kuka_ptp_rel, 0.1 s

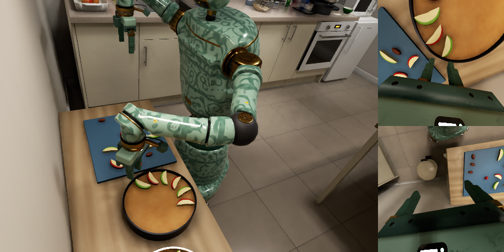R joints 140 43 -100 120 -95 110 -141, 407 -163 271, 0 0 -100, 0 100 0, 110. L joints 95 53 -84 88 120 -110 18, 564 336 84, 0 1 -100, 79 61 0, 32. Torso joints 224. Base. Camera 730 792 704, -46 -60 -65, -85 50 14

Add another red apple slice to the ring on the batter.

L: PTP_REL {A1 0.13, A2 -3.04, A3 -0.15, A4 -1.49, A5 0.02, A6 -0.02, A7 0.92}
